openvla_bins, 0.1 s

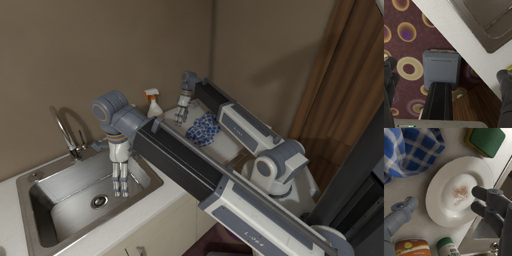R -60 -35 1094, -19 94 28, -32 21 -92, 71, tips 0 -49 146, 12 39 147, -12 39 147. L -197 144 621, 0 80 60, 7 -60 80, 126, tips 0 75 145, 12 -74 147, -12 -74 147. Camera 1675, -1 -80 -60

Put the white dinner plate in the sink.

125 130 135 117 132 136 106 128 130 128 128 126 128 128 126 128 128 128 128 128 128 128 255 128 128 128 128 128 128 128 128 128
